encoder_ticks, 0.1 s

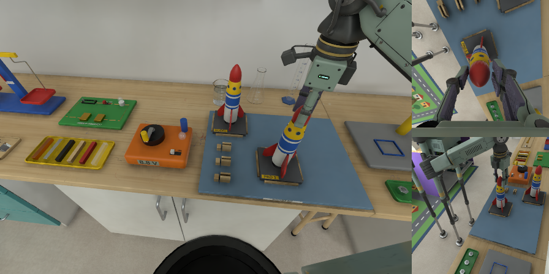R joints 80 109 -65 105 -64 107 -39, 617 -169 235, 0 0 -100, 95 -32 0, 44. Torso joints 571. Base. Camera 234 11 539, 67 10 -74, 14 -99 0
2964,3289,1303,3244,1317,3265,1606,44,571,0,0,2048

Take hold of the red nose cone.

2958,3287,1305,3239,1316,3275,1254,44,570,0,0,2048
